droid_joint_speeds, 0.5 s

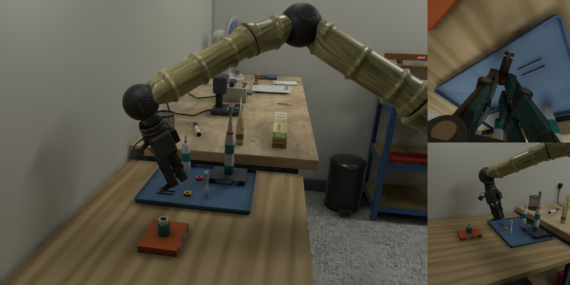R joints 127 23 32 76 -44 -88 0, 824 -281 81, -33 -16 -93, 42 -91 1, 13. Torso joints 504. Camera 793 611 514, -8 -93 -35, -100 8 1

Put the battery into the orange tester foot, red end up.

[-0.02, -0.45, 0.00, 0.04, -0.59, -0.36, -1.02, 0.92, 0.000]
